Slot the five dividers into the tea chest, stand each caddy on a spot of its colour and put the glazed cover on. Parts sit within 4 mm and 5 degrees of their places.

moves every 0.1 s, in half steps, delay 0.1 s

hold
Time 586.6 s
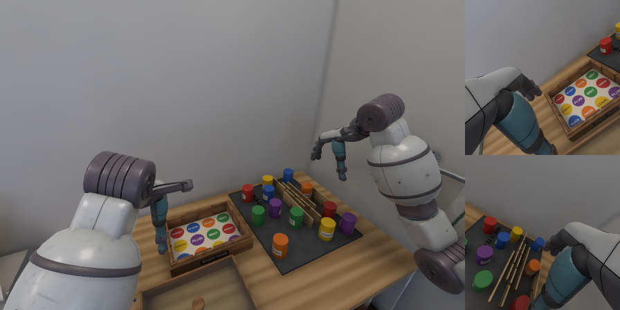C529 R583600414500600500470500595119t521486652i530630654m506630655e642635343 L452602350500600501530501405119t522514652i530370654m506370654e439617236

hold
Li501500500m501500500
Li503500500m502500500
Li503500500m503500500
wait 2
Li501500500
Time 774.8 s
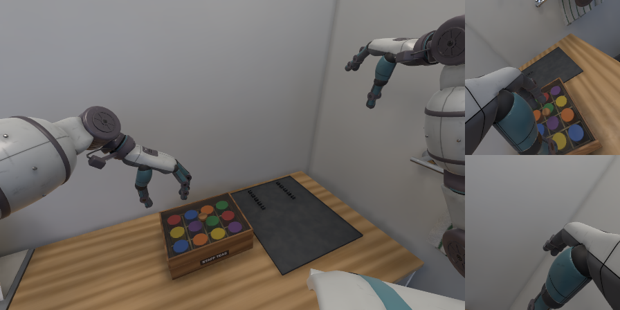C529 R594531413493582556489443581119t521486652i530630654m506630655e635604326 L451596370500600500409500458075t521490653i534394655m509394655e395543256

done
